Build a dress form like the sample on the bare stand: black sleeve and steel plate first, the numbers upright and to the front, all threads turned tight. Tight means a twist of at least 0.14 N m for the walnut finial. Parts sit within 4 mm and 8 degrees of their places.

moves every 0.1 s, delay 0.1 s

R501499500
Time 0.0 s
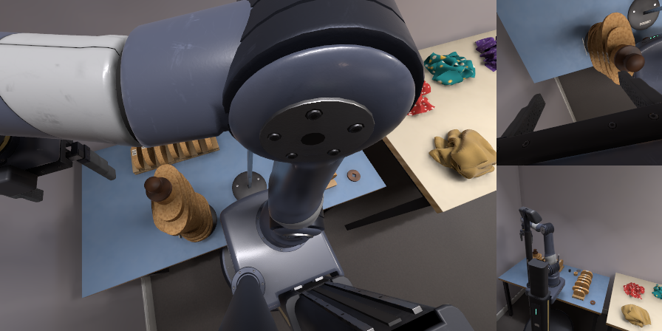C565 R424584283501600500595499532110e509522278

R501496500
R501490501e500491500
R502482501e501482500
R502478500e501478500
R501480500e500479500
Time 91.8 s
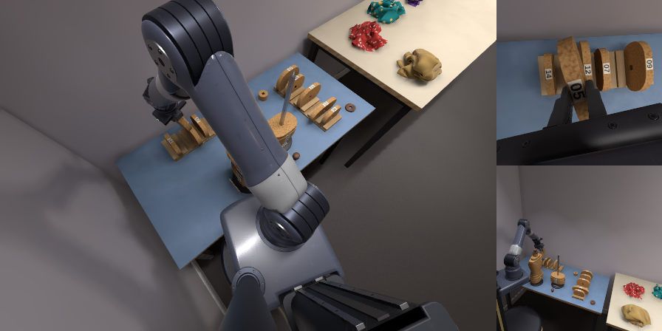C565 R431659382485590540562477575021e482543319

R540463509511491499500
R542464510511490499500
R541466511511490500500
R543467510512490500500
R543469510513491500500
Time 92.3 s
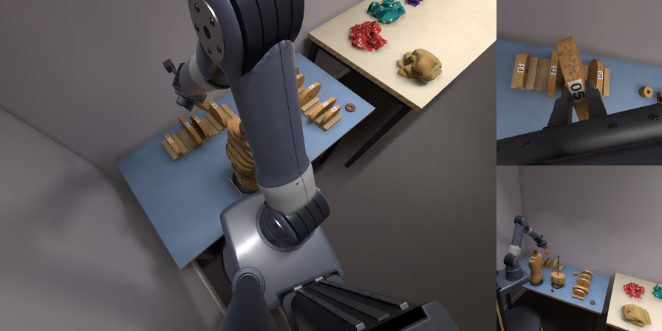C565 R454638387475579556545458579021e505528307

R545469509514491500500
R543471508514491500500
R541474506515492500500
R538477505515493500500
R537478504515494499500
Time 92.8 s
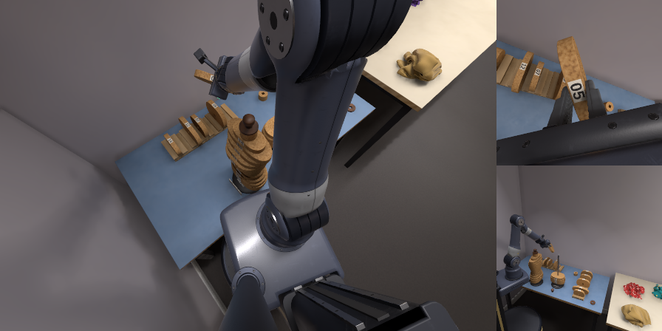C565 R475624391465564568533440573021e517523299

R539479502516494499500
R542478500517493499500
R542479499517493499500
R544479498517492499500
R544479496516491498500
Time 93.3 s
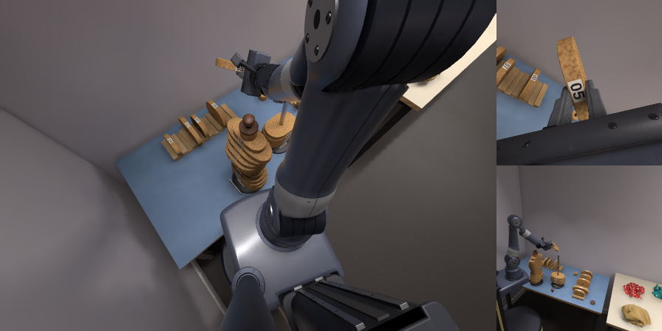C565 R496613391456542579523420555021e525521292

R544480494516491498500
R545481494516491498500
R546484493516490498500
R545489491515490498500
R544495492515489498500
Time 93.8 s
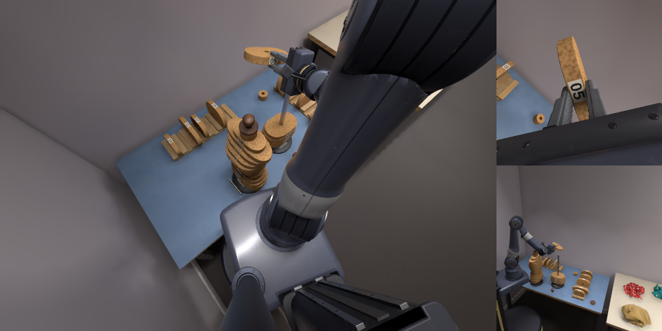C565 R520603388443521580511406532021e534522295

R540502493514489498500
R534510494514489498500
R526516496513490498500
R517518499511492498500
R508516501508493498500
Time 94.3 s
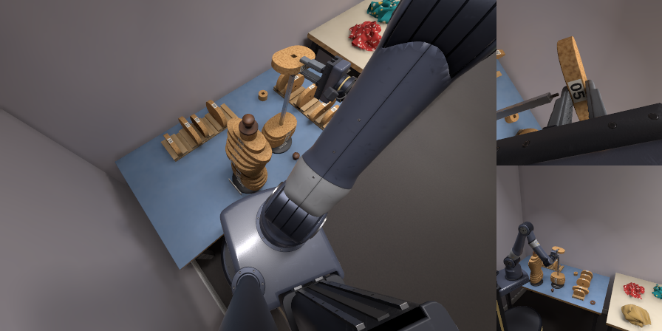C565 R540605383429504570503400508021e553530309

R502510501505496499500
R500504500
hold
hold
hold
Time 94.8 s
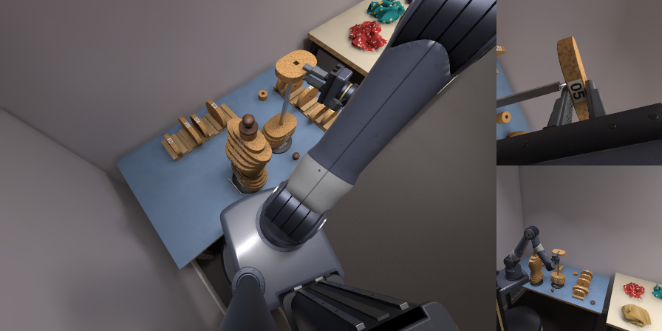C565 R542610383424499565501400500021e560536315

hold
hold
R498500500
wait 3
R500508499
R500515499
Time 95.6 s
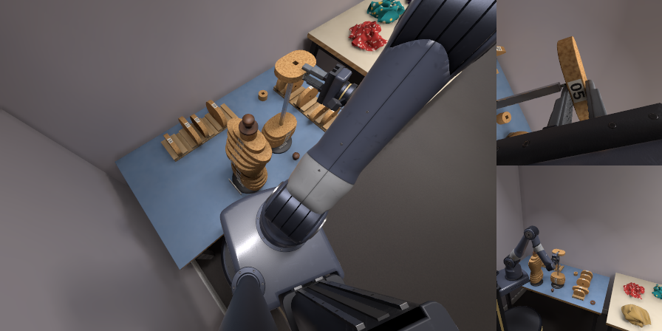C565 R542610384424499565501400500021e559536316

R500515500
R500512500
R500510500
R500509499
R500505499
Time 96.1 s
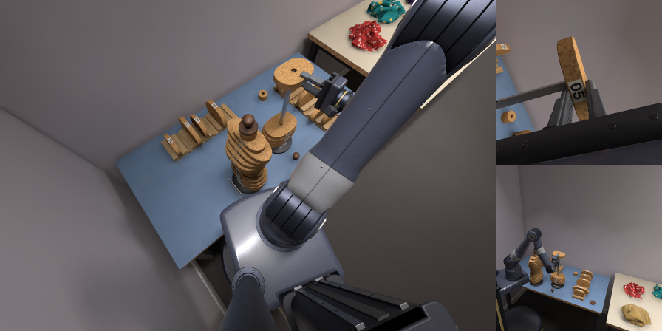C565 R542618384424499565501400500021e564541321

hold
R500500500
hold
R500502500
R500511500
R500523500
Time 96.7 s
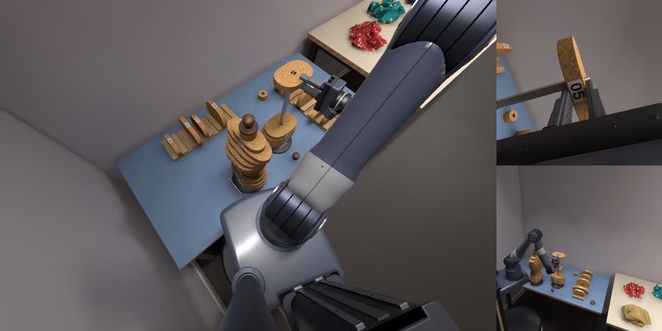C565 R542619383424499565501400500021e564541321

R500536500
R500545500
R500549500
R500550500
R500551500499501500500
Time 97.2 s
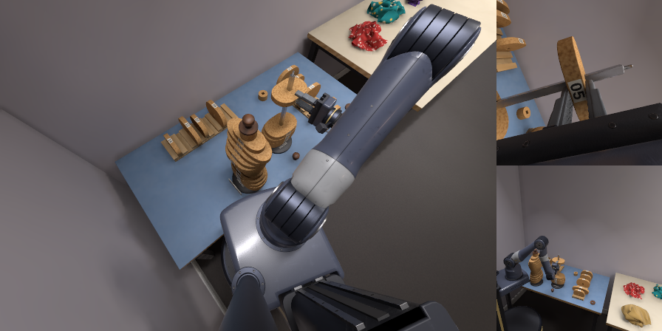C565 R542639383424499565501400499021e574557332

R500550499
R500549499
R500547500
R500541500
R500532499
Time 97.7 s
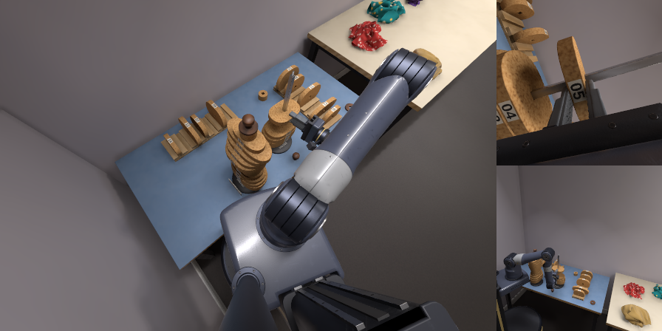C565 R542666383424499565502400500021e583582342

R500523499
R500517500500500500510
R500509499500500500505
hold
hold
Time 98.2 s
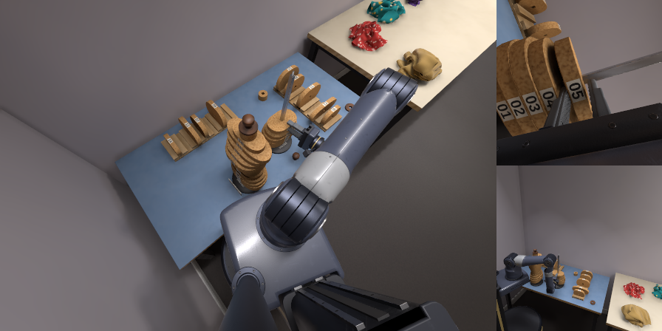C565 R542678383424498565502400500030e585594344

hold
hold
hold
hold
hold
R508500492
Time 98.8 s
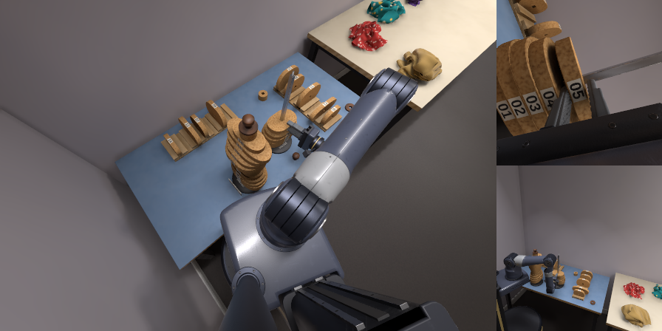C565 R542678383424499565501400500026e585594344

R516500486500500499513
R521501484499502497500
R520502487497504494500
R519507492494507489500
R518504497494509487500
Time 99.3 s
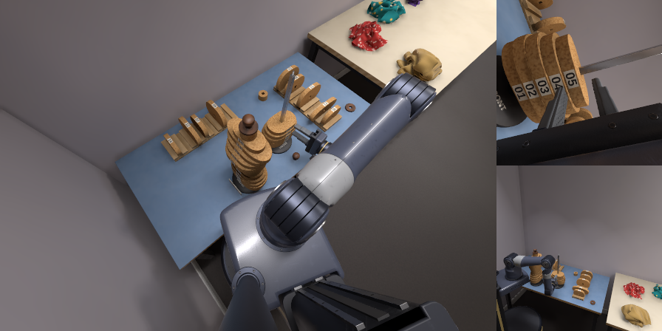C565 R550679377427505568495400503039e591592338

R515505502493509485500
R515506506493510485500
R513505509493510485500
R512505510493509485500
R512505511493509485500
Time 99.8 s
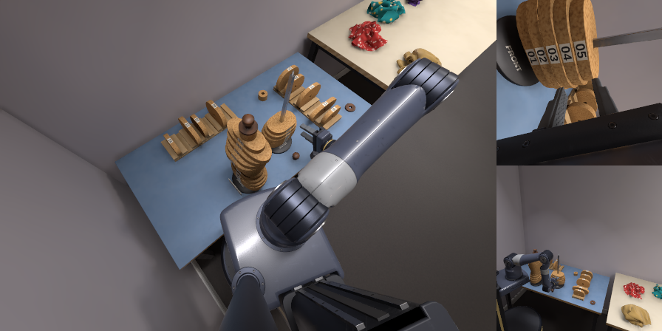C565 R559682380448534578469407520039e588577334

R512506512493510485500
R512505513493510485500
R511505514492509485500
R511505514492509486500
R512505514493509486500
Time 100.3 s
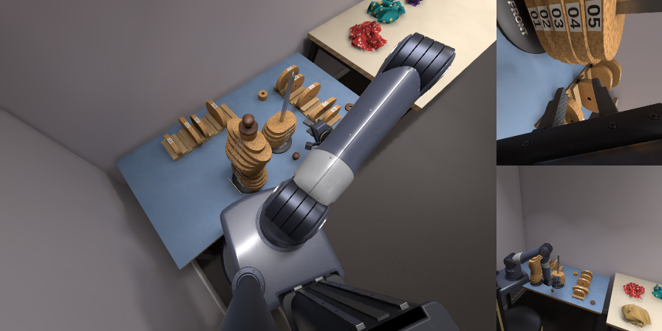C565 R566685388474557578450423539039e577568338

R513504514492509485500
R514504515492509485500
R515503516491509485500
R517502516490508486500
R519500517489507486500
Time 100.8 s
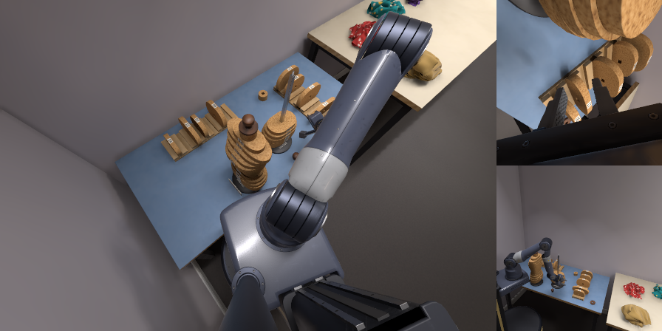C565 R573687395501571571440443557039e567563342

R523500519488506487500
R527498520486504489500
R530497522484503491500
R531497521483502492500
R531499520483501493500
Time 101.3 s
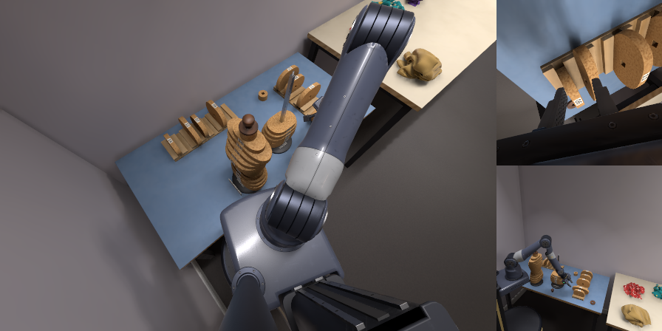C565 R587687406522584550437473573039e559560345

R530502518483500495500
R527507516484500497500
R518510510487500499500
R511511505490500500500
R505507502
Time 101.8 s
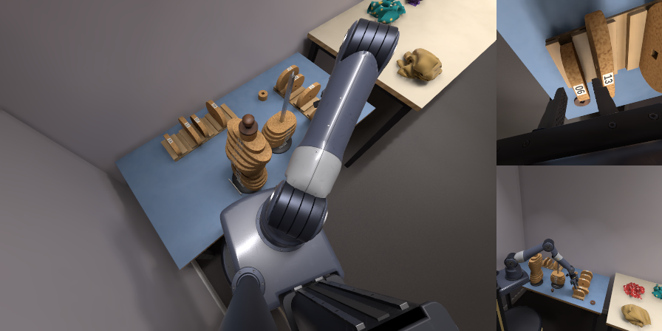C565 R600691414526593524436498576039e560570350

hold
R500499499500500500500
hold
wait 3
R500499499
hold
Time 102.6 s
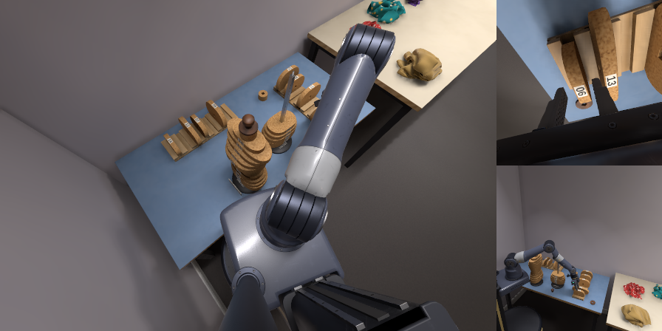C565 R601692415526594522435500576039e561573352

hold
R503508501
R506517502
R506520503
R505515503
R502508501
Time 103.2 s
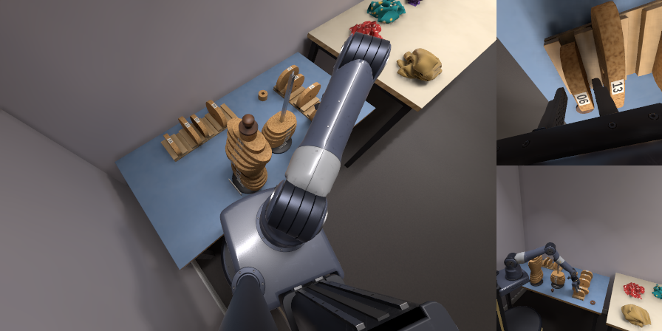C565 R604699416526594521435500576039e563578354

hold
hold
R500499499500500500461
hold
hold
hold
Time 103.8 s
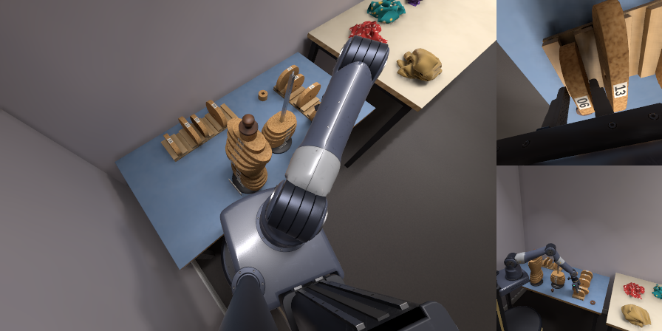C565 R604700416526594521436500576027e563581354

hold
hold
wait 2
R499488499
R499476499502500500500
R497467497507502499500
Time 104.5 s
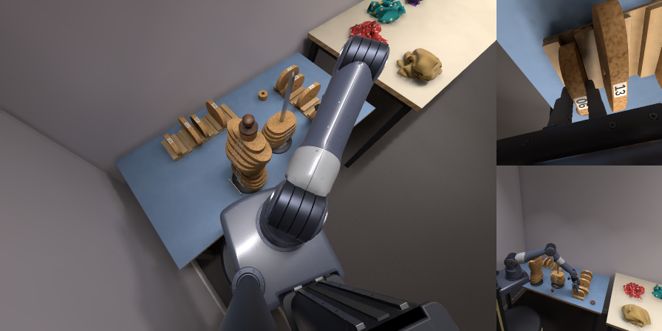C565 R604699416526594521436500576021e563579354

R495464493512504499500
R489459490516505500500
R484456488518505501500
R478456488519504502500
R475459489518503504500
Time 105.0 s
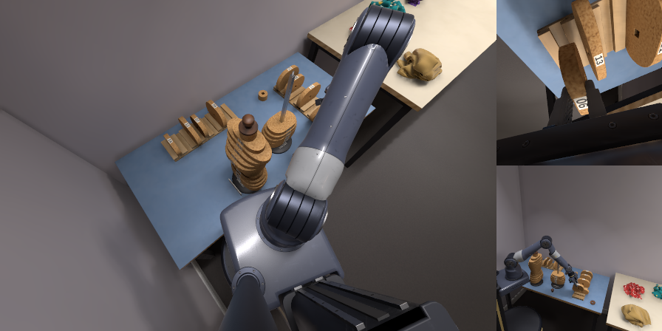C565 R599678413529587541441482579021e559559344

R472459491518503505500
R470458492518503506500
R469459492517501507500
R469459492518501507500
R470457492518500508500
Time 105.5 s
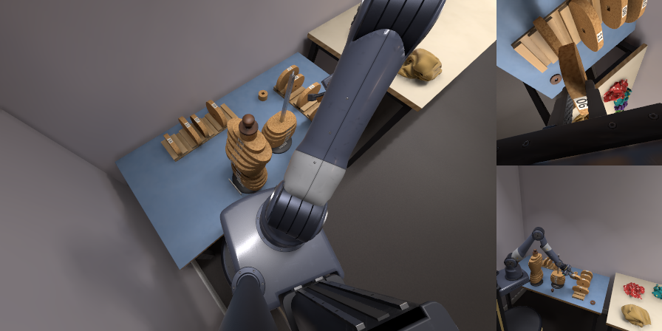C565 R585656408525571566448452571021e551542330

R471456492517499509500
R472455491516498510500
R473454491516497511500
R475453491515496511500
R476453490514495511500
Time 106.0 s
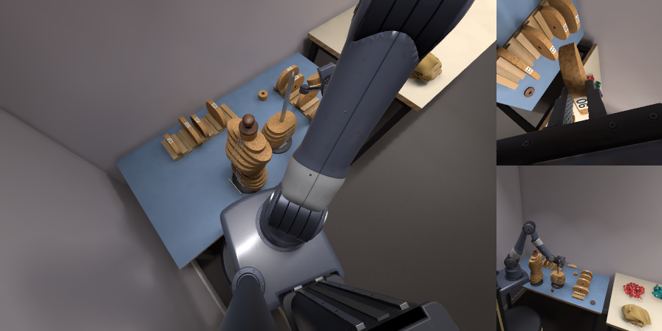C565 R569632404513549586458424550021e543530314

R477454489514495512500
R476456487514494513500
R476461484513492513500
R475467482512492512500
R474477478511491512500
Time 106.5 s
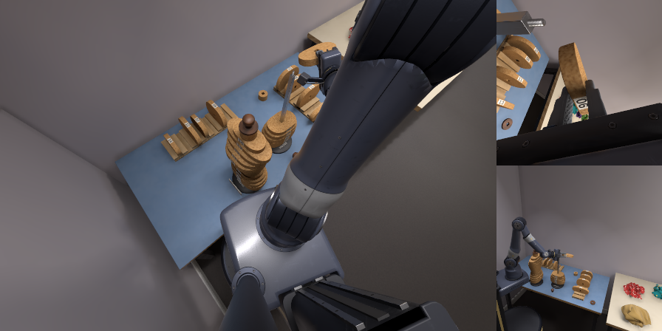C565 R556608397495527596474407524021e536523297

R471488474510489513500
R474504474509489512500
R477515476508489511500
R485520484506491509500
R492519491504494507500
